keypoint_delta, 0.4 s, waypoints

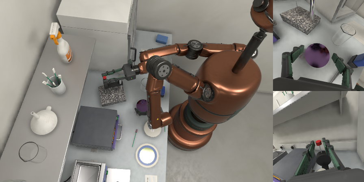R -142 1075 603, -96 7 -27, -27 0 96, 34. L 108 1297 512, -40 69 60, 83 0 56, 114. Camera 1346, 4 90 43, 100 -4 0

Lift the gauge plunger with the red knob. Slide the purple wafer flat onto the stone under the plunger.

R500500501495499515504499485 L500500500485500491514500510
